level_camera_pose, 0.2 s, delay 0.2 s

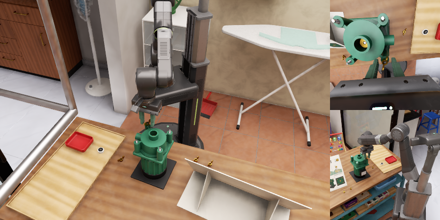R -60 798 797, 0 100 0, -94 0 35, 34. Base. Camera 1037, 1 67 74, 100 -2 0
R485699449500600500406500535034 B500500500

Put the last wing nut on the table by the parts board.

R485699449500600500406500534000
